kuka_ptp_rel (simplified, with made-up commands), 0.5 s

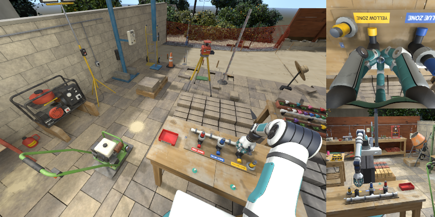R joints 15 60 78 0 42 -50, 668 -158 115, 0 0 -100, 82 58 0, 12, tips 0 -14 146, 14 -4 146, 8 11 146, -8 11 146, -13 -5 145. Torso joints 893. Base. Camera 20 218 982, 67 28 -69, 39 -92 0

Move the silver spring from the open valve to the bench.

PTP_REL {A1 -3.53, A2 2.00, A3 9.22, A4 0.06, A5 -11.21, A6 3.46}
GRIP(0.0)
